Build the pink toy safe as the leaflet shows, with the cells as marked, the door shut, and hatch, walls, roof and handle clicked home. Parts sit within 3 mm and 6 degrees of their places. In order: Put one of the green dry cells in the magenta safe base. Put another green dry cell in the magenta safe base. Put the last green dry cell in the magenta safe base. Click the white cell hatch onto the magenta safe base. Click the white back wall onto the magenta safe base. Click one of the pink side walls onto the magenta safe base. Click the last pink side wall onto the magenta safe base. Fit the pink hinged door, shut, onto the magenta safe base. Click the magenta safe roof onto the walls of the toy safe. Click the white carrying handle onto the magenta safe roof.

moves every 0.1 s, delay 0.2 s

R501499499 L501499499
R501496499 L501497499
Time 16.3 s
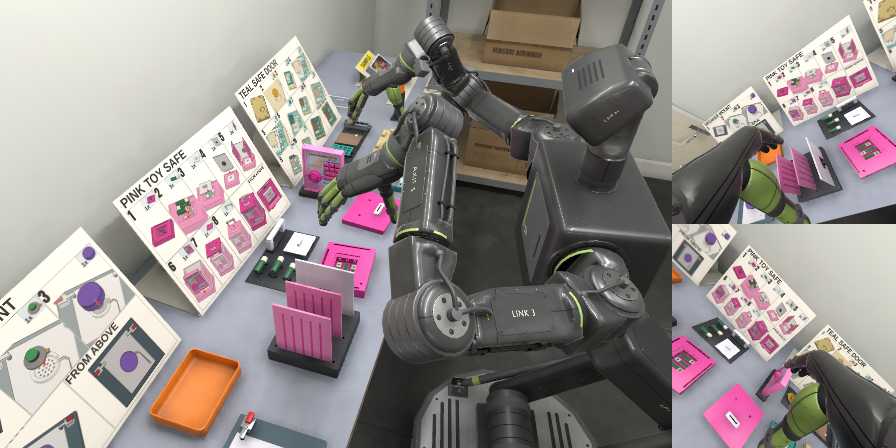C539 R523648524500600500401500514096t515488623i521606624m504606625r487607622l472604602e579651566 L511640431500600500599500486096t515512623i521394624m504394625r487393622l472396602e530624358

R501491499e500492500 L501491499e500492500
R501483499e500484500 L501483499e500484500
R501476499e499478500 L501476499e500479500
R501473499e497477499 L501474499e500478501
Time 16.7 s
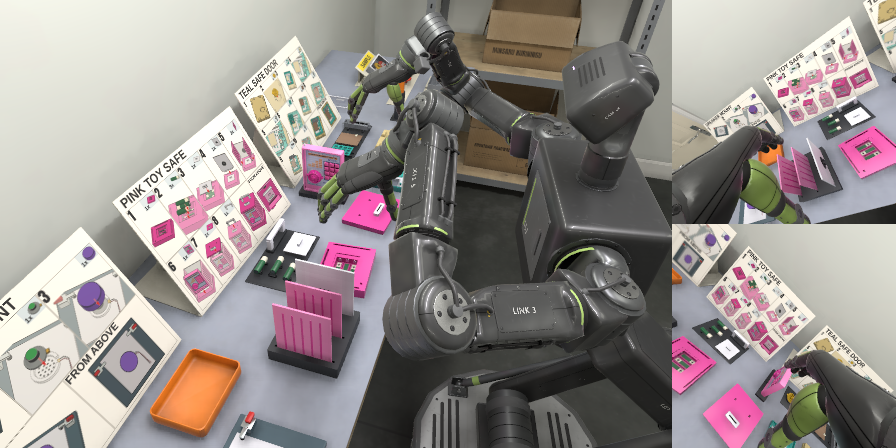C539 R523646524501600500401500514096t515488623i521606624m504606625r487607622l472604602e579649566 L511637431500600500599500486096t515512623i521394624m504394625r487393622l472396602e530623358

R501476499e498478499 L501476499e500478501
R501478499e500479500 L501478499e500479500
R501479499e500480500 L501480499e500480499
R501479499e500480500 L501480499e500480499
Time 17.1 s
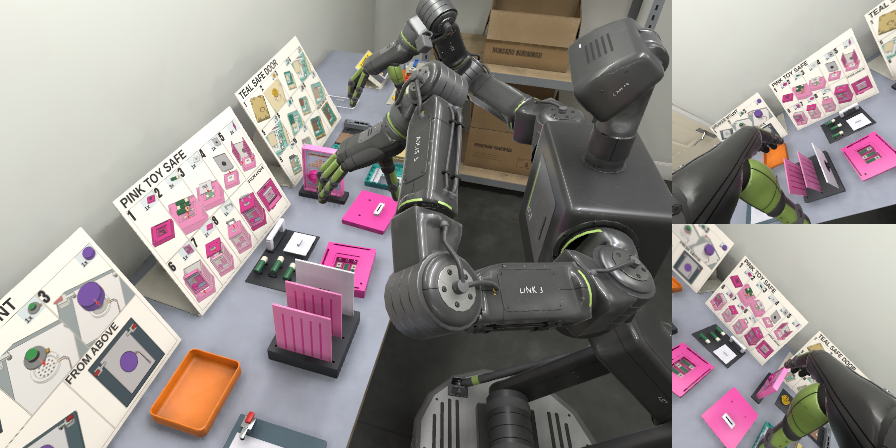C539 R523635524501600500401500514096t515488623i521606624m504606625r487607622l472604602e578639566 L511627431500600500599500486096t515512623i521394624m504394625r487393622l472396602e531613358

R501479498e500480500 L501479499e500480500
R501480499e500480500 L501480499e500481500
R501481499e501482500 L502482499e499483500
R501486499e503485501 L502487498e499485498
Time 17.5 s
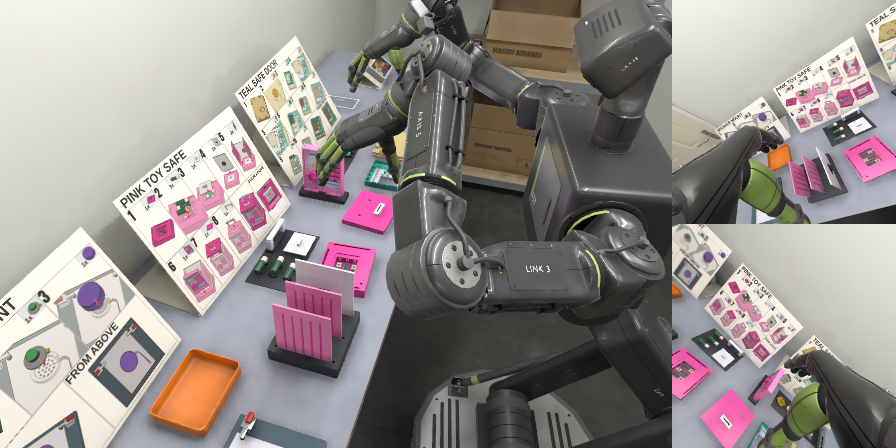C539 R523626524500600500401500514096t515488623i521606624m504606625r487607622l472604602e579631566 L511618431500600500599500486096t515512623i521394624m504394625r487393622l472396602e531604358

L501494498
hold
L501499499
hold
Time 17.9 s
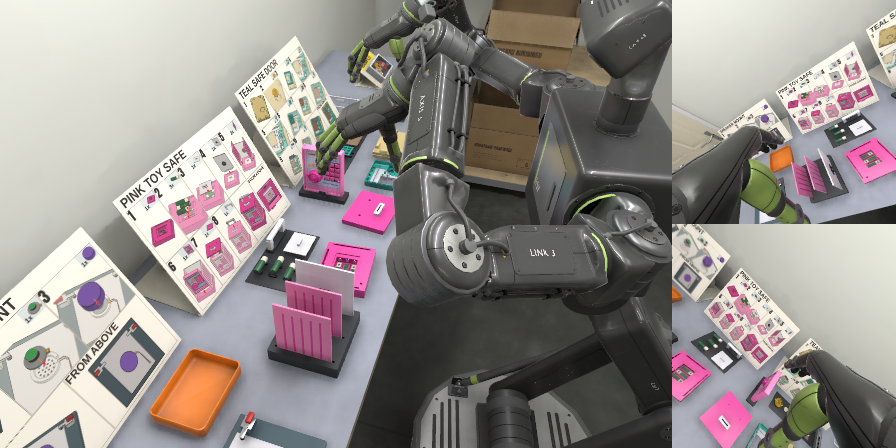C539 R523622524500600500401500514096t515488623i521606624m504606625r487607622l472604602e579624566 L511614431500600500599500486096t515512623i521394624m504394625r487393622l472396602e530598357

hold
hold
Lr500503501
Li501500500m501500500r500525500l501510505
Li502500500m502500500r501555484l504540505
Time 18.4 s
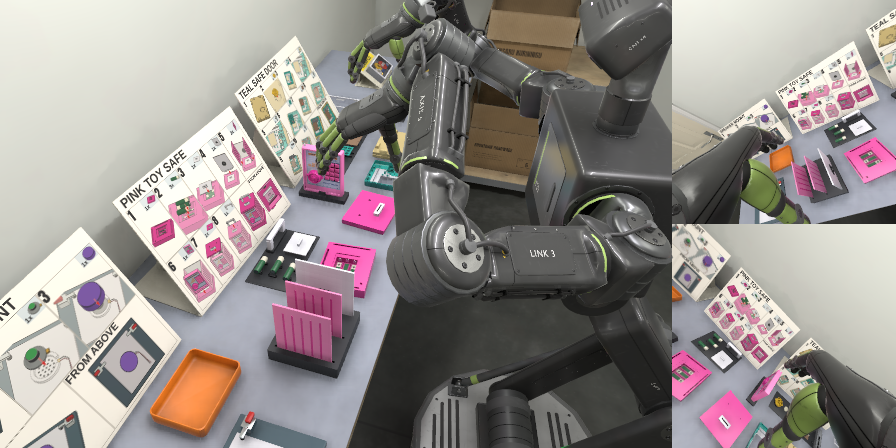C539 R523622524500600500401500514096t515488623i521606624m504606625r487607622l472604602e579625566 L511614431500600500599500486096t515512623i521394624m504394625r487393622l472396602e530598357

Li502500500r502558458l507562483
Lr502536448l506550456
Lr501511463l503522457
Ll500502475
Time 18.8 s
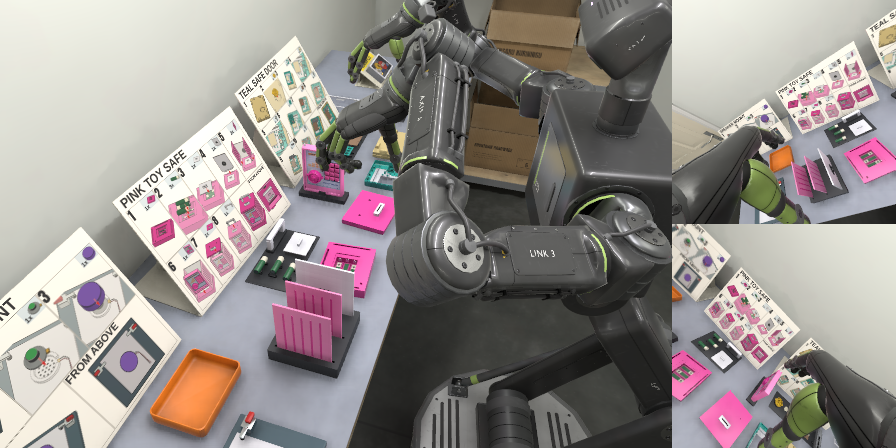C539 R523622524500600500401500514096t515488623i521606624m504606625r487607622l472604602e579625566 L511614431500600500599500486096t515512623i523395624m506394625r489456592l478452597e530598357

Ll500500494
Ll501500498 B500499500
Ll501500498 B501492503
B503480507
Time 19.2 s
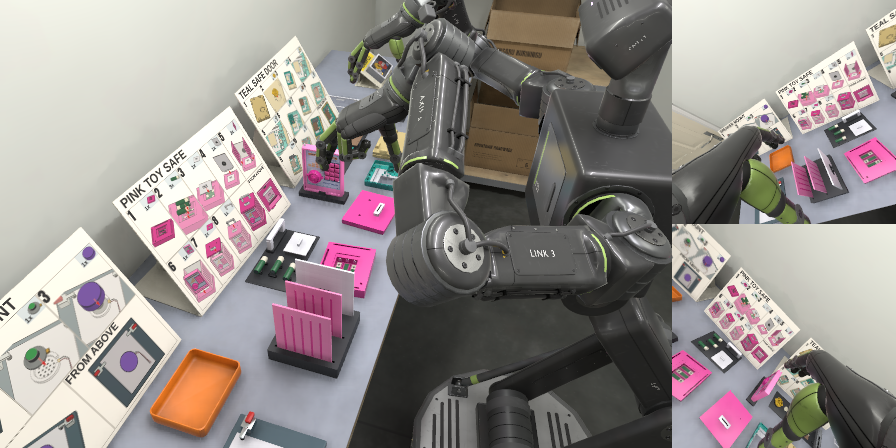C539 R523622524500600500401500514096t515488623i521606624m504606625r487607622l472604602e579625566 L511614431500600500599500486096t515512623i523394624m506394625r490460567l478462562e530598357

B506467511
B507457514
B508450516
B509448516
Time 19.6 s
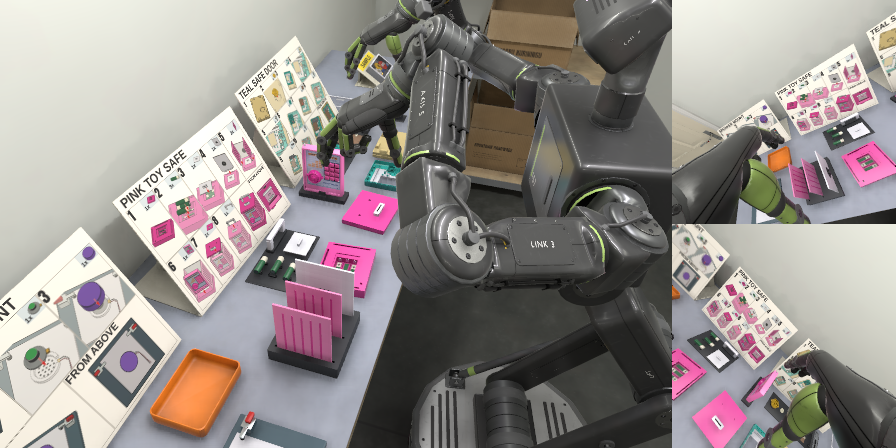C539 R520622533500600501401500511096t515488623i521606624m504606625r487607622l472604602e576625578 L511614440500600501599500489096t515512623i523394624m506394625r490460567l479462560e532598369

B509450516
B507456515
B506465512
B504476508
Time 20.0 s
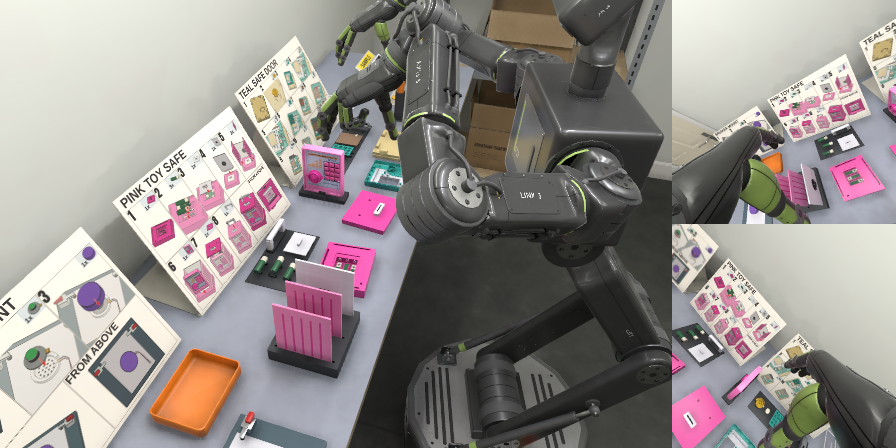C539 R516623551500600500400500507096t515488623i521606624m504606625r487607622l472604602e570625594 L511614457500600500600500493096t515512623i523394624m506394625r490460567l479462560e535598382

hold
hold
hold
hold
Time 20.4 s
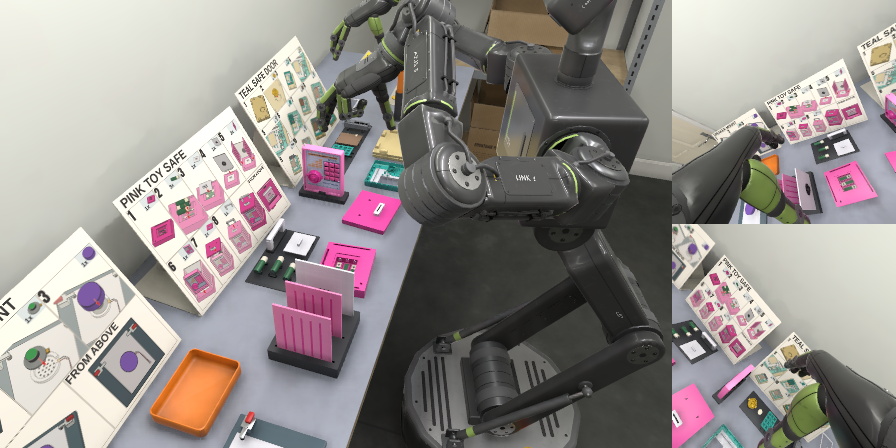C539 R513623557501600500400501505096t515488623i521606624m504606625r487607622l472604602e565624603 L510614463500600500600500495096t515512623i523394624m506394625r490460567l479462560e536598390

hold
hold
hold
hold
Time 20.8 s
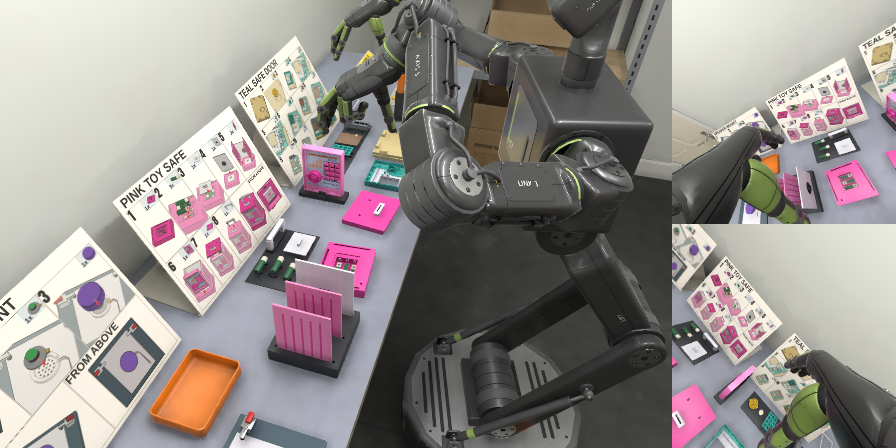C539 R514622555500600501400500505096t515488623i521606624m504606625r487607622l472604602e565625603 L510614461500600500600500495096t515512623i523394624m506394625r490460567l479462560e536598390

hold
R506498498500498500500 L499504497t500496501i500506501m500505500
R512499500500496500500e513497508 L496511499500501501500t500488501i500515501m500512500e502502494
R522499503500492500500e528492515 L491522500500502501500t500488501i501514501m500512500e505502489
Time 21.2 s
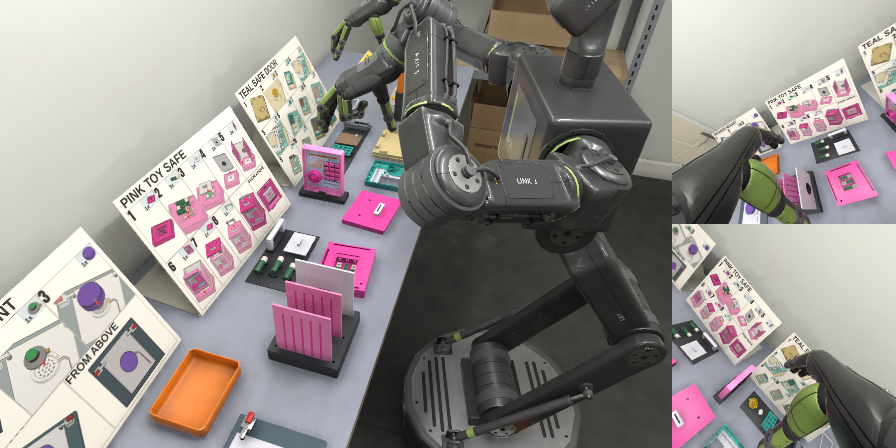C539 R514622556500600500400500505096t515488623i521606624m504606625r487607622l472604602e566625603 L510614462500600500600500495096t515512623i523395624m506394625r490460567l479462560e536598391

R532498504500488501500e540491519 L487532500500503502500t500487500i501511500m500512500e506505486
R541498505500485501500e547495519 L483541499501504502500t500488500i500511500m500512500e503515487
R545499506500483500500e551497516 L480546499501505503500t500487500i500511500m500512500
R542499505500484500500 L478549499501505503500t500487500i500511500m500512500
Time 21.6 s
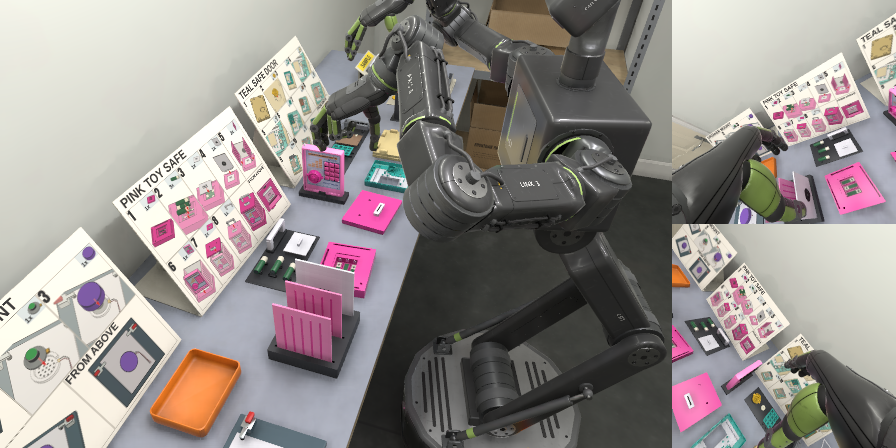C539 R524622558500600501400500491096t515488623i521606624m504606625r487607622l472604602e577622609 L505626462498600500600502492071t515497624i524412626m506409625r490460567l479462560e538599387

R536499504500486500500 L478550499501504503500t500489500i500512500m500512500e496537494
R525499502500490500500 L478550499501504503500t500490500i500513500m500512500e497537496
R516498501500494499500 L478550499501505503500t500491500i500506500m500512500e500532494
L478550499501504503500t500491500i500505500m500505500e500529496
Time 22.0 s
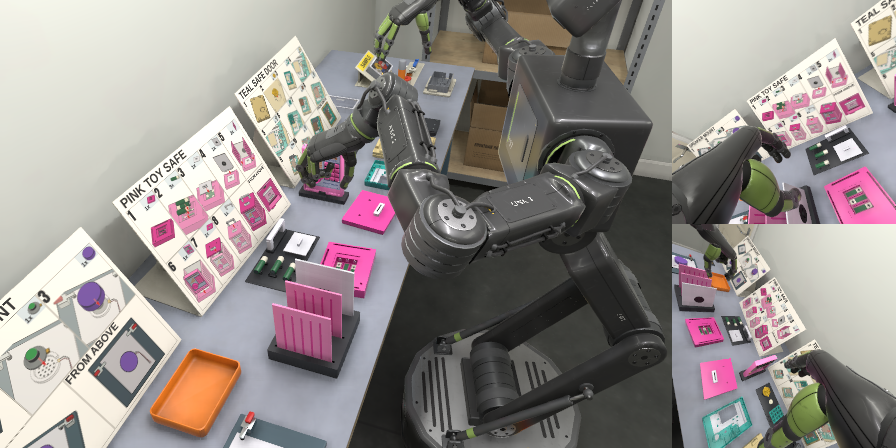C539 R541622560499600501405500469096t515488623i521606624m504606625r487607622l472604602e598621615 L495647462495600501599506485040t515482624i524427626m506425625r490460567l479462560e537612383

R503499499 L479550499501504503500t500497500m500504500e501527498
R501500499499500500500 L479550499501504503500m500501500
L479549499501504503500t500495499i499504499m500504499r500500499l500499499
L480549499501504503500t500499500i500501500m500501500
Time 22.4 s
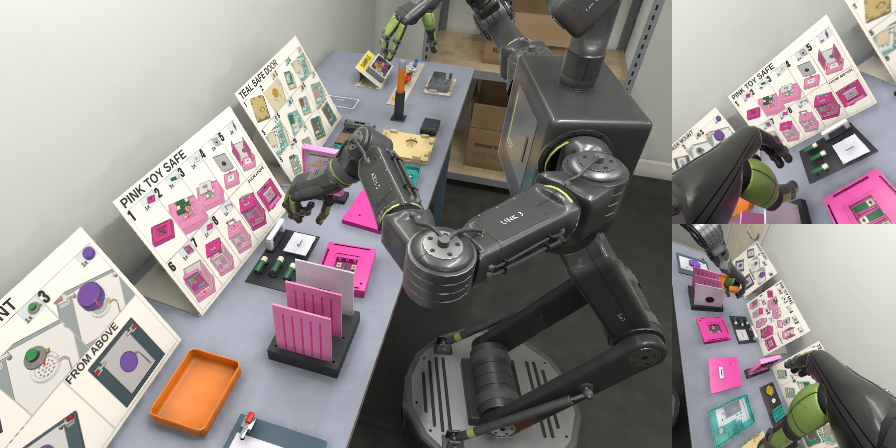C539 R543622561500600501406500466096t515488623i521606624m504606625r487607622l472604602e603620615 L485669462491600502597509478024t515473625i524434626m506434625r490460567l479462560e537625382

L481549499501504503500t500499500
L483545499501504502500e501520505
L487538499501503502500i500499500
L492526499
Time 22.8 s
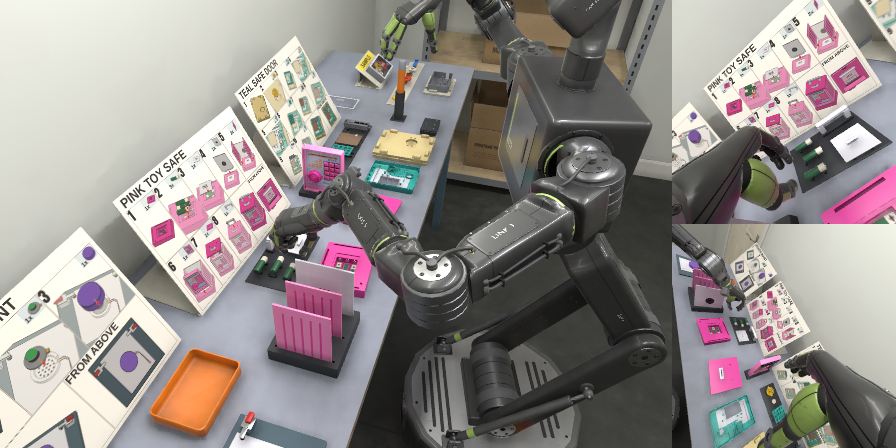C539 R543622561500600500406500466096t515488623i521606624m504606625r487607622l472604602e604620615 L476691462488599504595512472021t515472624i524436626m506435625r490460566l479461559e537637383

L498517500
L500506500
L501501499
hold
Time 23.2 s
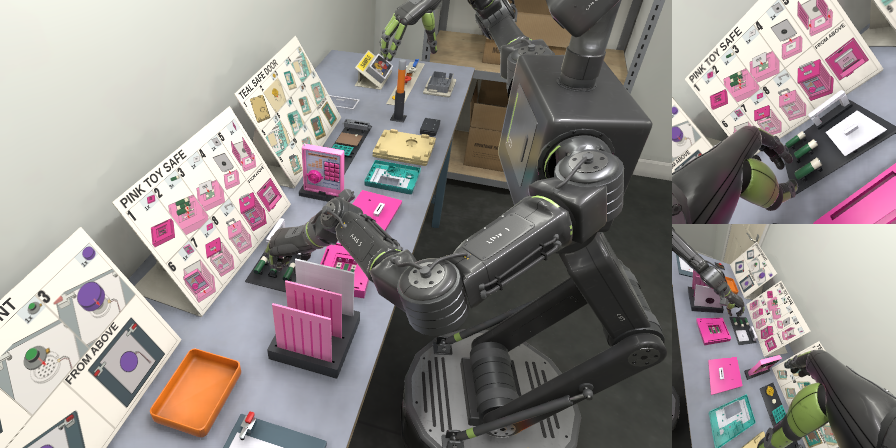C539 R543622561500600500406500466096t515488623i521606624m504606625r487607622l472604602e605620615 L473702462487599504595514471022t515472624i524435626m506435625r490460566l479461559e537642385

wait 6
R502498498 L501498499
hold
R502498498 L501498499
hold
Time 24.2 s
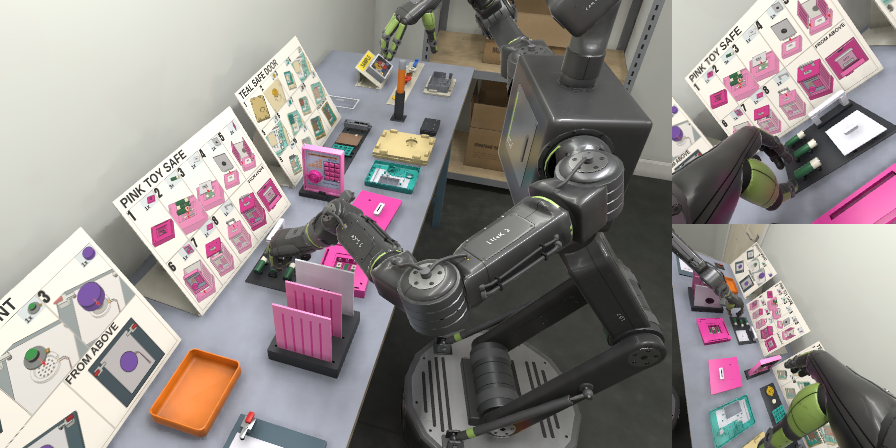C539 R544622561500600500406500466096t515488623i521606624m504606625r487607622l472604602e605620615 L473702462487599504595514471022t515472624i524435626m506435625r490460566l479461559e538643385

hold
L500502503
L500506509500501500500
L500513513
L500518514499501501500
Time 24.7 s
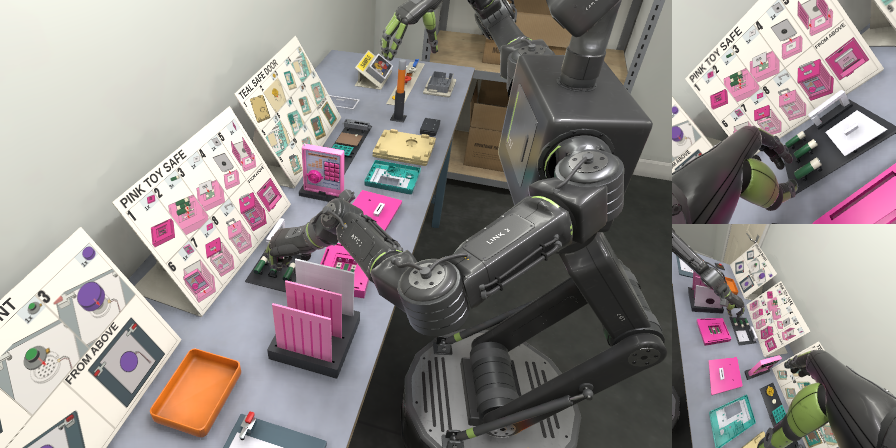C539 R544622561500600500406500466096t515488623i521606624m504606625r487607622l472604602e605620615 L473702462487599504595514471022t515472624i524435626m506435625r490460566l479461559e537643386

L500517509
L501512503
L501505499
L502501499
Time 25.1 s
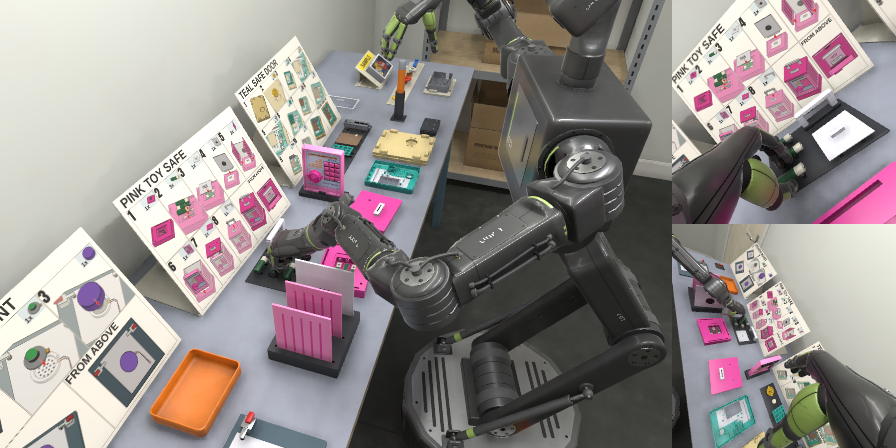C539 R544622561500600500406500466096t515488623i521606624m504606625r487607622l472604602e605620615 L472709468487599504594514469022t515472624i524435626m506435625r490460566l479461559e536648391

hold
Lm501499500
Lt500499500i500502500m501501500
Lt500495500i500506500m500505500
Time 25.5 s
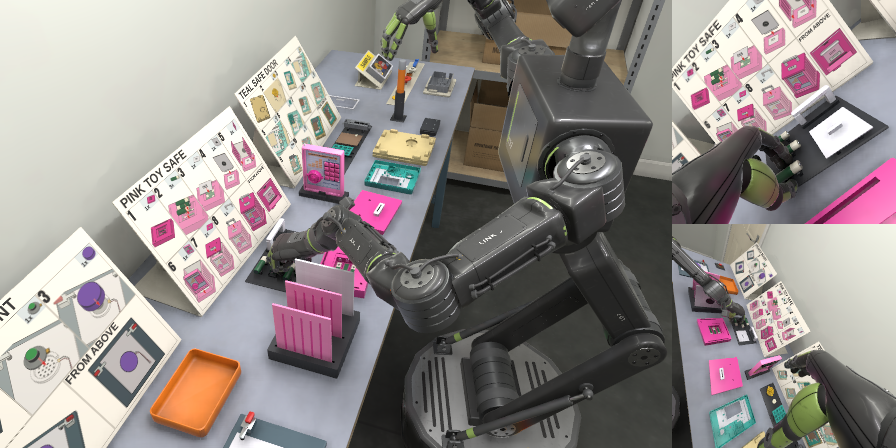C539 R544622560500600500406500466096t515488623i521606624m504606625r487607622l472604602e604620615 L473710468486599504594514470022t515472624i524435626m506435625r490460566l479461559e536649391

hold
L500498499t500495500i500506500m500506500
Lt500494500i500501500m500505500
Lt500494499i500500499m500501499
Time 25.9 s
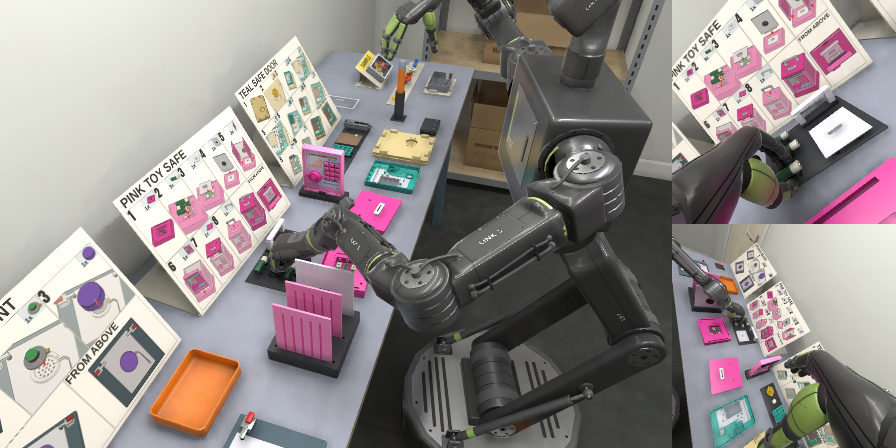C539 R544622561500600500406500466096t515488623i521606624m504606625r487607622l472604602e604620615 L473711468486599504594514470017t515471625i524439626m506439626r490460566l479461559e536649391

Lt500497499i499504499m500502499
Lt501493497i499507498m500504498r500499498l500500498
Lt501494498r500500497
Ll501500497
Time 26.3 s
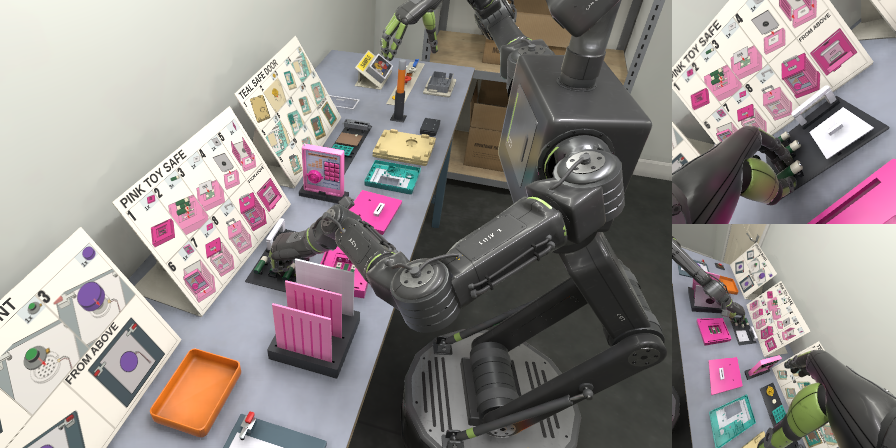C539 R544622561500600500406500466096t515488623i521606624m504606625r487607622l472604602e604620615 L472710468486599504594514470012t515467625i524440626m506440626r490460566l479461559e536649391

Li499504499r500500497
Lr500500497l501499498
Ll500499498
Lr500499498l500499498
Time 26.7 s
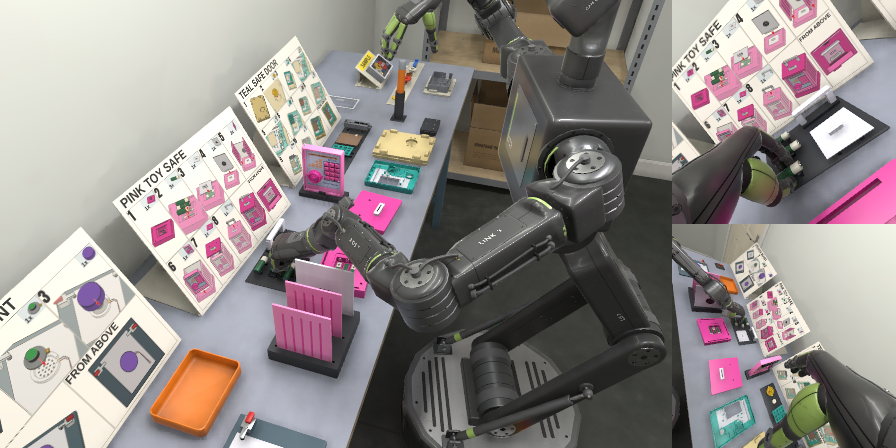C539 R544622561500600500406500466096t515488623i521606624m504606625r487607622l472604602e605620615 L472710468486599504594514470010t515467624i524442626m507442625r490460562l479461556e536649391

hold
hold
L501496499r500499498l500500499
L501490499e498492498
L507481500500500497500e496486498
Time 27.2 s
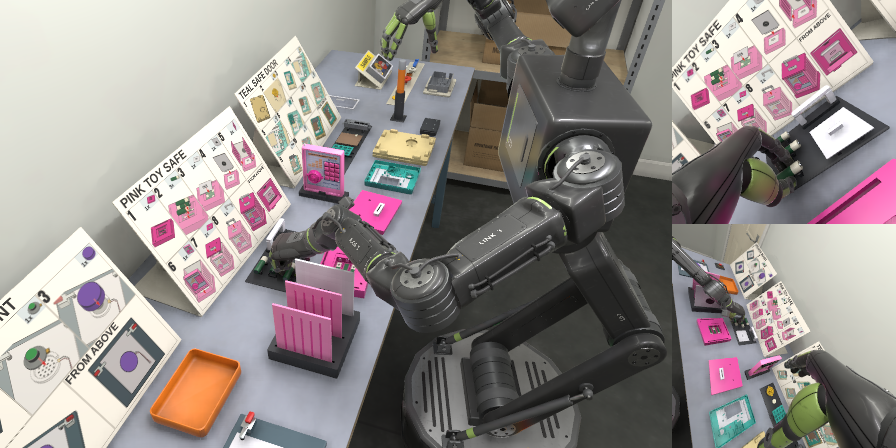C539 R544622561500600500406500466096t515488623i521606624m504606625r487607622l472604602e605620615 L472710468486599504594514470011t515467624i523441626m507442625r490459559l478459554e536649391

L515473500498499494500e496483497
L528472501496498489500e494479500
L541476503494497484500
L549485504492496480500
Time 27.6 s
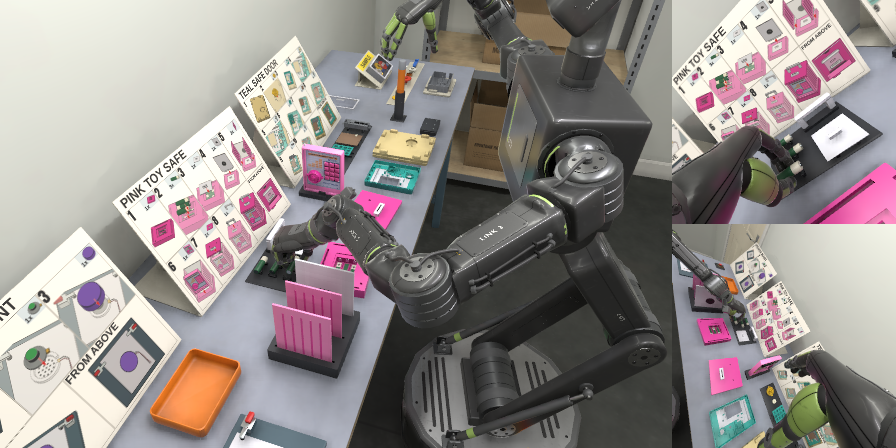C539 R544622561500600500406500466096t515488623i521606624m504606625r487607622l472604602e604620615 L476703468490600503595510470010t515467624i523442626m507442625r490458558l478459553e535644390

L552493505492496478500
L548504504493497480500
L540516503494497484500e496505512
L526520502497498489500e498507509
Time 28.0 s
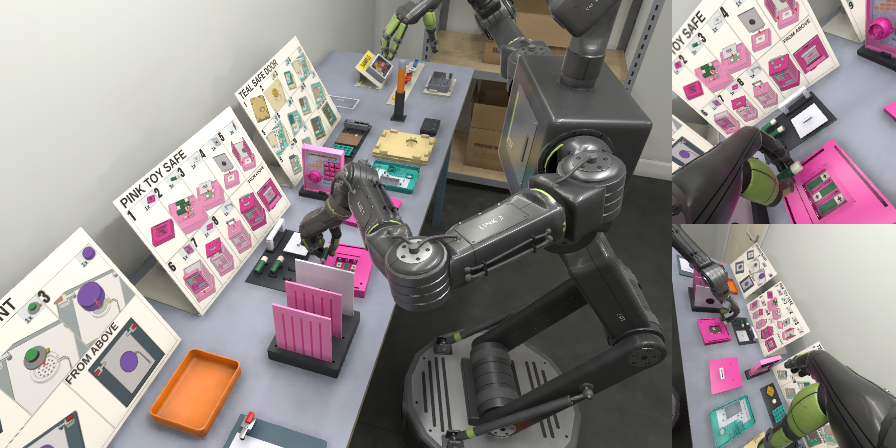C539 R544622561500600500406500466096t515488623i521606624m504606625r487607622l472604602e604620615 L496697470518598494595481475010t515467624i523442626m507442625r490458558l478459553e532638393

L511517500
L503511499
hold
L501500499
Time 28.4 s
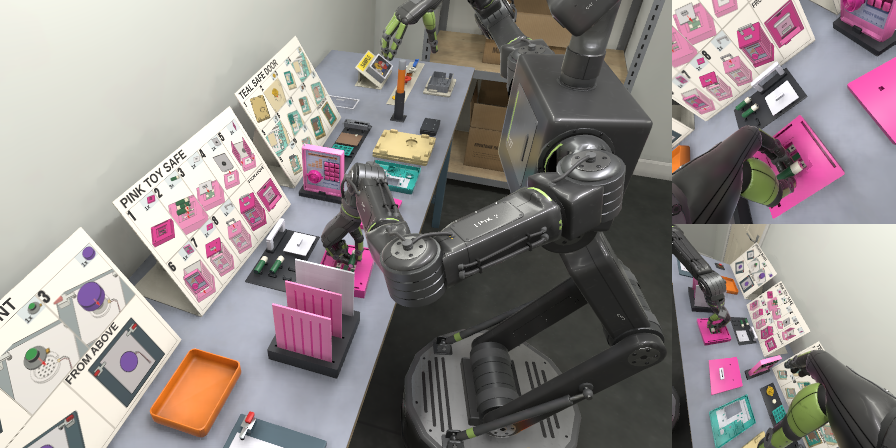C539 R544622561500600500406500466096t515488623i521606624m504606625r487607622l472604602e605620615 L508704471534594490591465479010t515467624i523442626m507442625r490458558l478459553e531640396

hold
hold
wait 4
L500500499502500499500
L500501499505500498500
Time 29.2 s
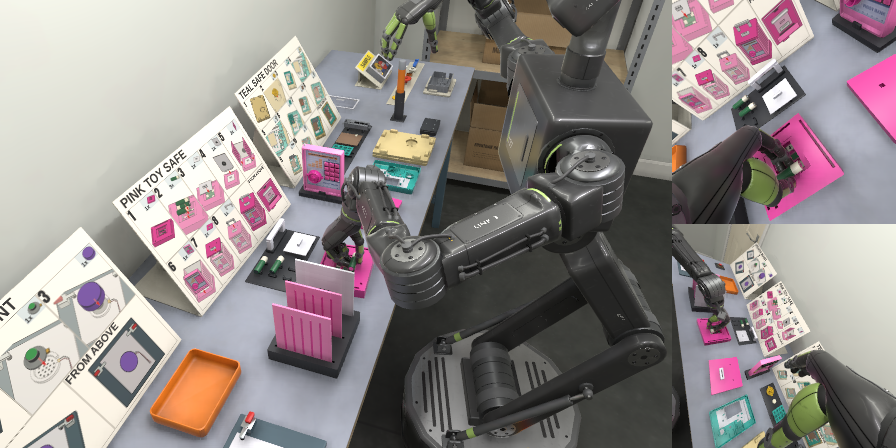C539 R544622561500600500406500466096t515488623i521606624m504606625r487607622l472604602e605620615 L508705471534594490591465479010t515467624i523442626m507442625r490458558l478459553e531641396

L499502498508500498500
L499503497511500497500
L499503498510500497500
L499502498507500498500
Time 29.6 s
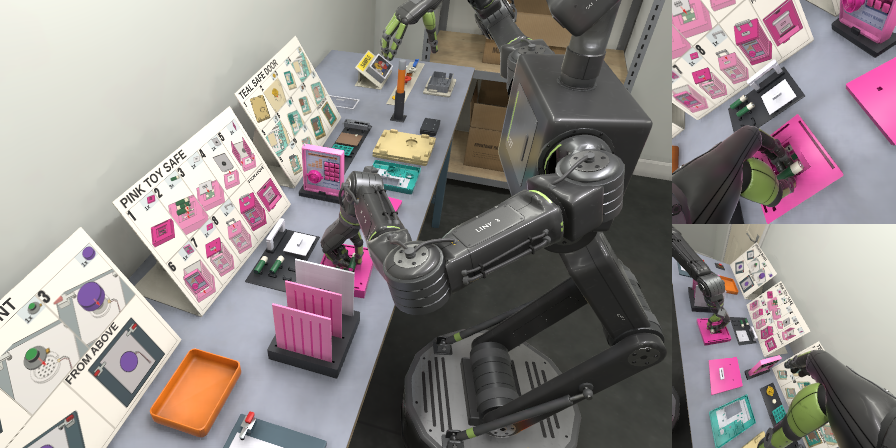C539 R544622561500600500406500466096t515488623i521606624m504606625r487607622l472604602e605620615 L508706472536593496590464477010t515467624i523442626m507442625r490458558l478459553e533642393

L500500498
R501499500 L500499497
L501499497
L501500497
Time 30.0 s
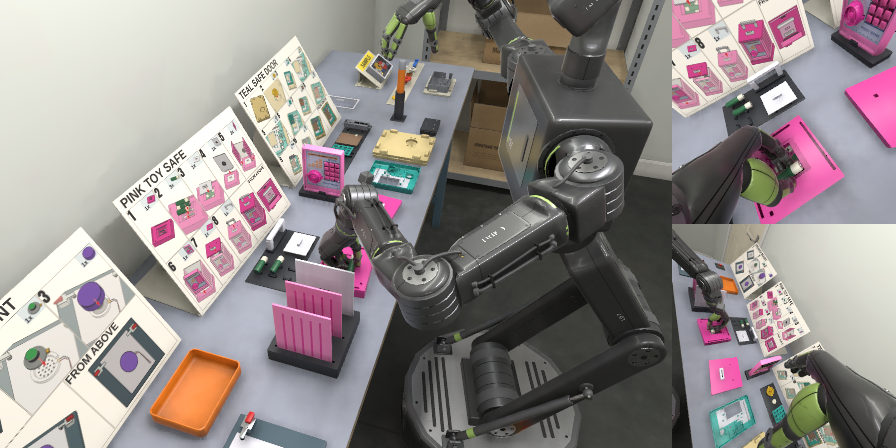C539 R544622561500600500406500466096t515488623i521606624m504606625r487607622l472604602e605620615 L507707471539592506589464473010t515467624i523442626m507442625r490458558l478459553e536644389

L500500498497500501500
L500500499495500502500
L501500500494500502500
L501500500493500502500
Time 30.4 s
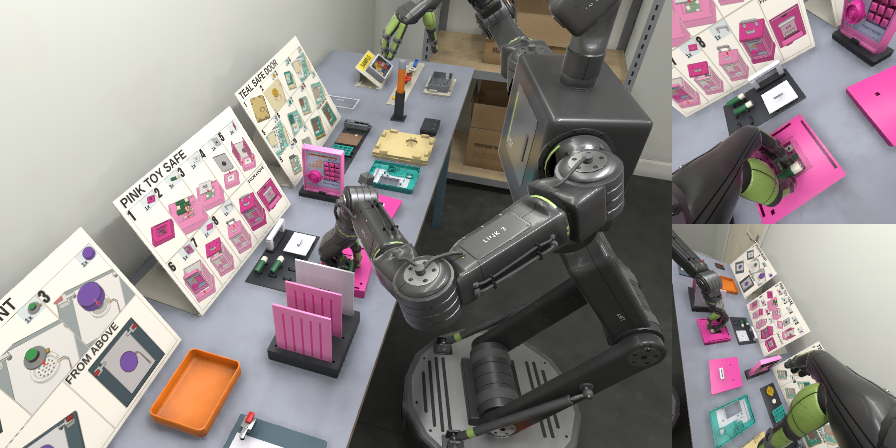C539 R544622561500600500406500466096t515488623i521606624m504606625r487607622l472604602e605620615 L507708470538593503590464474010t515467624i523442626m507442625r490458558l478459553e535644390

hold
hold
hold
Lt499493498i500503499
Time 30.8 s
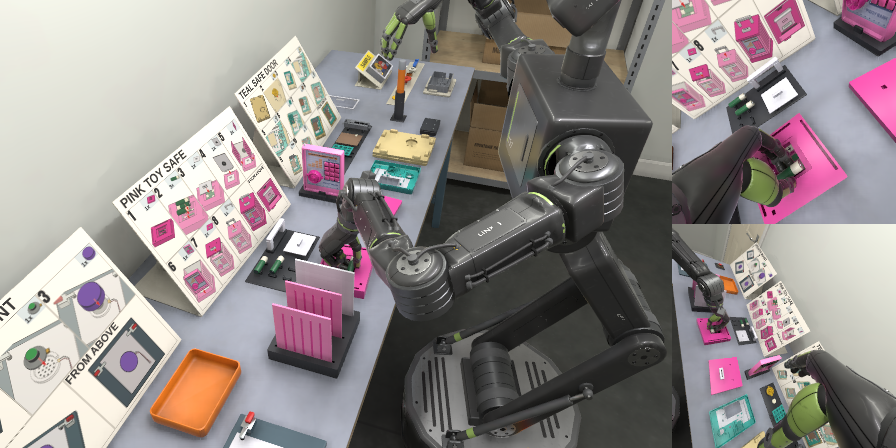C539 R544622561500600500406500466096t515488623i521606624m504606625r487607622l472604602e605620615 L507708471536593496590464476010t515467624i523442626m507442625r490458558l478459553e534644393

hold
Lt500497499i500502499m500502499
Lt501500500i499500500m500501500
L501499498t500502500i499498500m500498500
Lt500504500i500496500m500496500
